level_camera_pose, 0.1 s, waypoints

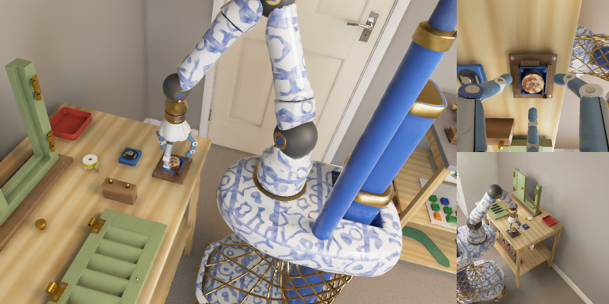R -65 757 773, -1 100 2, 74 2 -67, 78, tips 0 -47 147, 41 23 147, -41 24 147. Base. Camera 823, 10 68 73, 99 -14 0
R484689443499600502574502433078t500500500i500500500m500500500 B500500500

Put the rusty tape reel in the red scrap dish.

R484691443499600502574502433064t500509500i492495500m508496500 B500499500
